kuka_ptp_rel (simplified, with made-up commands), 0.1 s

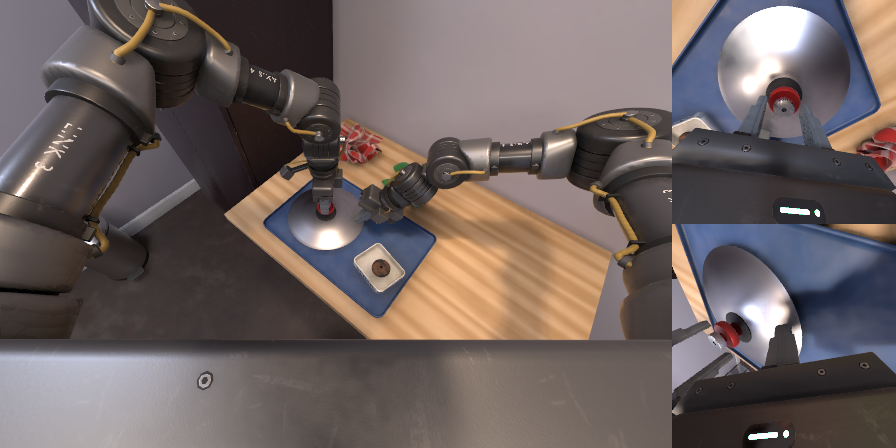R joints 81 29 -111 102 -33 -8 -12, 507 -66 29, 12 52 -84, -17 -82 -54, 0. L joints 102 -3 -128 85 -53 15 -92, 528 30 78, 0 0 -100, 100 -2 0, 46. Torso joints 807. Base. Head 0 58. Camera 117 0 628, 53 0 -85, 0 -100 0

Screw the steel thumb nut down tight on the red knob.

R: PTP_REL {A1 2.44, A2 0.33, A3 0.62, A4 1.99, A5 -2.91, A6 0.62, A7 2.73}
R: GRIP(40.0)
L: PTP_REL {A1 1.99, A2 0.68, A3 1.15, A4 1.73, A5 -0.93, A6 0.85, A7 0.71}
L: GRIP(80.3)
